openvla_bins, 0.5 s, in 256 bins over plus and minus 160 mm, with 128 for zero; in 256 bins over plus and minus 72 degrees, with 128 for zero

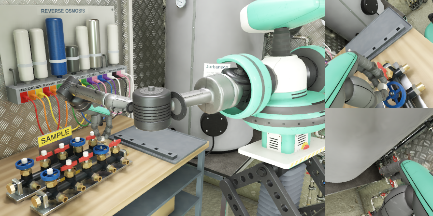R 550 -259 1384, -1 95 31, -13 -31 94, 96, tips 15 -12 123, 21 106 124, 4 106 125, -13 107 122, -28 104 102. L -212 99 1068, -1 94 34, -63 26 -73, 9, tips 15 -34 124, 24 -57 126, 6 -59 125, -10 -43 56, -22 -41 51. Base. Camera 597, 1 -95 -32

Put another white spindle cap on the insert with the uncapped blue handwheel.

128 128 128 128 128 128 255 128 128 128 128 128 128 128 128 128 128 128 128 128 128 128 126 136 128 128 128 128 0 128 128 128 128 128 128 128 128 128 128 128 128 128 128 128 128 128 128
